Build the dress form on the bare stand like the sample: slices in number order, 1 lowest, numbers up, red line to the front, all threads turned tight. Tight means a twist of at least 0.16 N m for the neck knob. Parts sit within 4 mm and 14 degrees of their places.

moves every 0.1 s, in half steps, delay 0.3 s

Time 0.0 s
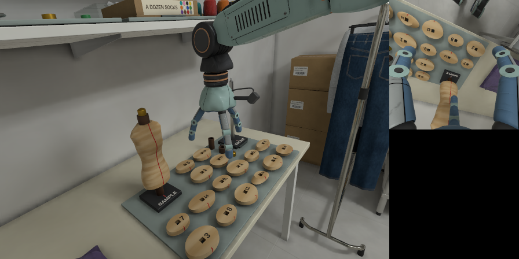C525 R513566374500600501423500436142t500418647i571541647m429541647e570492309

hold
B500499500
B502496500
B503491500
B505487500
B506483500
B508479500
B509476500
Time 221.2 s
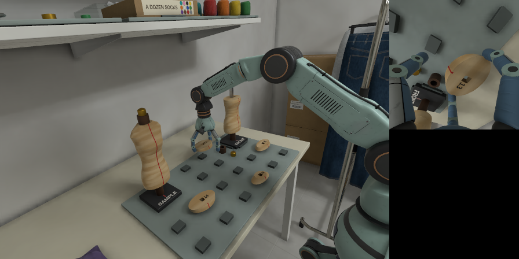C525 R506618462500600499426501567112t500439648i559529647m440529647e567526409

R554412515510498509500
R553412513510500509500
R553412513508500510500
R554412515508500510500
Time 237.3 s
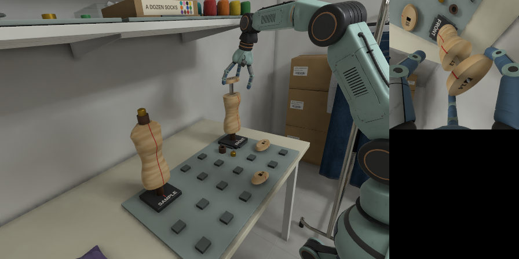C525 R548555495478595523426468560122t500434649i563531647m436530647e598504403

R500552500t500496500i492499503m508499503
R500530500t500489499i502505502m498505502
R500514500t500487498i508508500m492508500
Rt500489498i508509499m492509499
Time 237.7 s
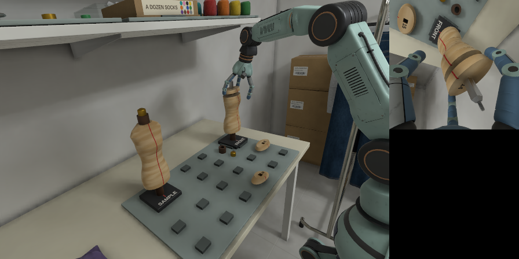C525 R548568495478595522426469560122t500434649i563531647m436530647e597504402

R500500500i505506498m496507498
Ri501503499m500503499
R502498499
R505496496
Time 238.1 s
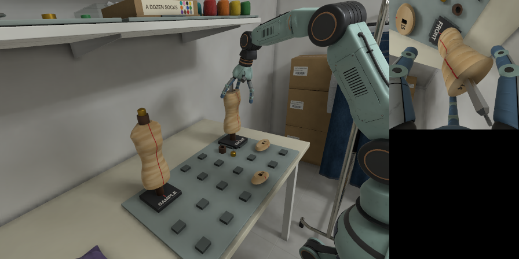C525 R548571495478595523426468560142t500419647i572540647m428540647e597504402

R513492489501498497500
R530480472504494494500
R545472459507488489500t500505500i495497500m505497500
R552482456509478478500t500512500i489494500m511494500
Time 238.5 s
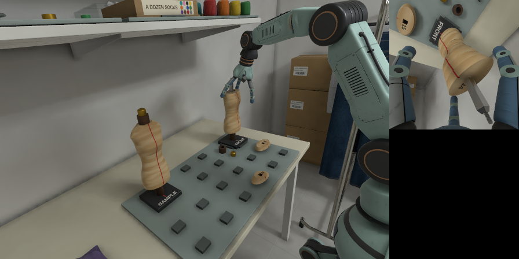C525 R549570494478595523426469559142t500418647i571541646m429541647e598503401

R551502458511472466500t500511500i490494500m510494500
R538522469512470462500t500509500i490494500m510495500
R529532481511468460500t500506500i490494500m510495500
R521540488511468460500t500505500i490494500m510495500
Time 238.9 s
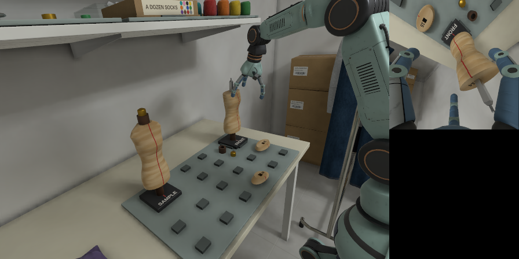C525 R560567485489596527414478545126t500429647i561536647m439535647e603497390

R517544489509468461500t500505500i490494500m509494500
R516548490509468461500t500507500i490494500m510494500
R514548493512470462500t500508500i490494500m510494500
R515548495512470462500t500509500i496498500m508495500
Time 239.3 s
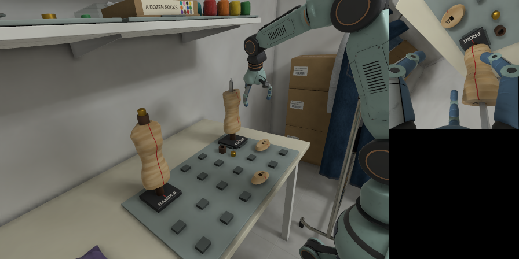C525 R566574482508594534403499525106t500436647i551530647m449530647e602496387

R515548495509470461500t500509500i496498500m504498500
R516552492509468459500t500508500i497498500m503499500
R516556492509470461500t500508500
R515558495509470461500t500500499i494497499m505497499
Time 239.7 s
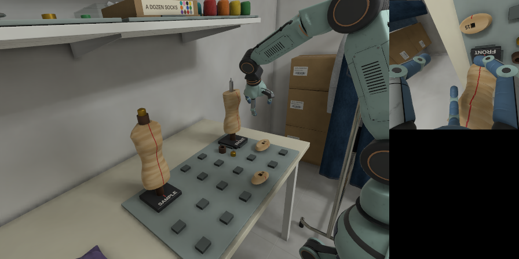C525 R570584481525585546404527502084t500446647i542524647m460523647e600497387

R515562495508470457500t500503500i499499500m500499500
R516568492505472456500t500504499i496498499m503498499
R514572493503474456500t500503500i502501500m498501500
R515576495503476456500
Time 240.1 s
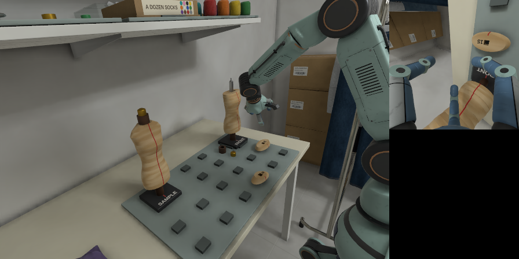C525 R574598480539570560422560482073t500452647i537521646m463521646e594500392

R513578495502480457500
R509558497499486468500
R508540497499492479500
R504518499
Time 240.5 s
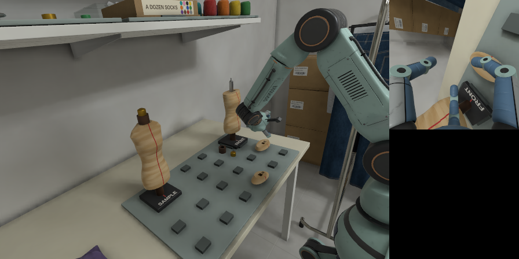C525 R577612479547556568446579472073t500455647i538522646m462522646e585506398

hold
R500500500500500500500
hold
R500502500
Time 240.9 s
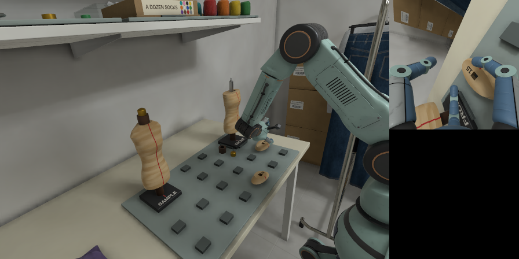C525 R578620478551550570459586469073t500455647i539522646m461522646e578514404

R499512498500502500500
R497524499
R497532499
R500534500
R500532500
R500528500
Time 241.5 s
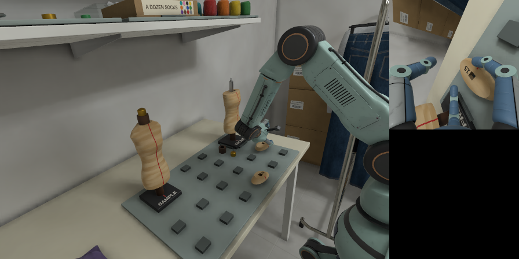C525 R578622478552550570459586469073t500455647i539522646m461522646e576516405

R500522500
R500514500t500506500i495497500m505497500
R501506502t500512500i490494500m510494500
Rt500511500i490494500m510494500
